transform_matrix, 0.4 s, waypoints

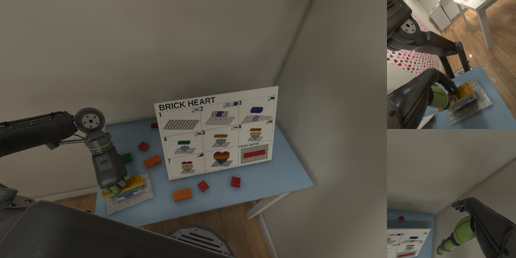R 585 -109 550, -1 0 -100, 100 0 -1, 96, tips 15 -12 123, 21 106 124, 4 106 125, -13 107 122, -28 104 102. L 213 306 104, 0 0 -100, 80 60 0, 6, tips 15 -37 125, 24 -59 126, 6 -58 126, -10 -40 66, -22 -39 60. Base. Camera 94 21 650, 58 15 -80, 25 -97 0
right matrix: 0.000 1.000 -0.005 0.585 1.000 0.000 -0.003 -0.109 -0.003 -0.005 -1.000 0.550; gripper: 0.096; thumb: 0.015 -0.012 0.123; index: 0.021 0.106 0.124; middle: 0.004 0.106 0.125; ring: -0.013 0.107 0.122; little: -0.028 0.104 0.102
left matrix: -0.602 0.798 -0.002 0.213 0.798 0.602 -0.005 0.306 -0.003 -0.005 -1.000 0.104; gripper: 0.006; thumb: 0.015 -0.037 0.125; index: 0.024 -0.059 0.126; middle: 0.006 -0.058 0.126; ring: -0.010 -0.040 0.066; little: -0.022 -0.039 0.060
base: 0.000 0.000 0.000

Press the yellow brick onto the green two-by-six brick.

right matrix: 0.000 1.000 -0.006 0.585 1.000 0.000 -0.003 -0.109 -0.003 -0.006 -1.000 0.549
left matrix: -0.602 0.798 0.005 0.235 0.798 0.602 -0.004 0.279 -0.006 0.002 -1.000 0.103; thumb: 0.015 -0.036 0.125; index: 0.024 -0.057 0.125; middle: 0.006 -0.058 0.125; little: -0.021 -0.039 0.060
